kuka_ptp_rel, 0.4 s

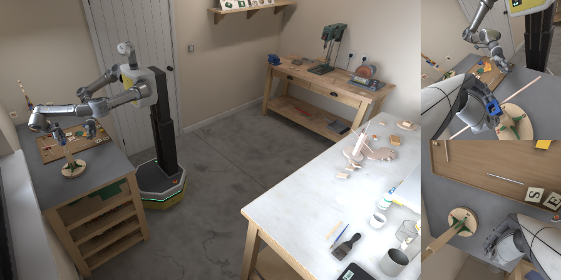R joints 50 38 -77 126 28 -51 -145, 526 98 1020, 37 92 -10, 1 -11 -99, 0, tips 18 45 133, 26 56 135, 7 53 135, -11 45 65. L joints 87 43 -78 63 127 -89 -76, 696 191 1107, -7 17 -98, 43 90 13, 29, tips 15 -29 134, 26 -75 135, 7 -75 135, -11 -47 60. Torso joints 822. Base. Camera 750 1804 2081, -50 -63 -59, -78 62 0

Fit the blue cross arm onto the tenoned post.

L: PTP_REL {A1 -0.34, A2 0.02, A3 0.04, A4 0.18, A5 -0.21, A6 0.24, A7 -0.07}
L: GRIP(14.0)
